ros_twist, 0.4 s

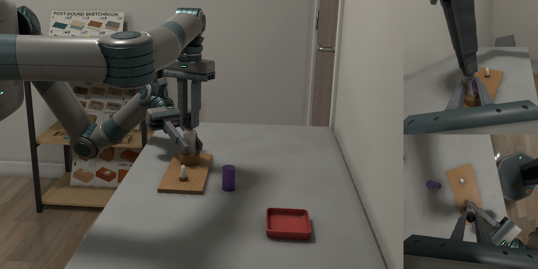R 597 5 910, 0 0 -100, -87 49 0, 24. L 604 -6 844, 49 -80 -34, -86 -52 0, 30. Base. Camera 678 -1363 1312, -3 95 -31, 100 4 0

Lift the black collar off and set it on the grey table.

right_twist: {linear: {x: 0.002, y: -0.001, z: 0.000}, angular: {x: -0.01, y: 0.00, z: -2.05}}
right_gripper: {position: 0.035}
left_twist: {linear: {x: 0.000, y: 0.000, z: 0.000}, angular: {x: 0.00, y: 0.00, z: 0.00}}
left_gripper: {position: 0.000}
cmd_vel: {linear: {x: 0.000, y: 0.000}, angular: {z: 0.000}}
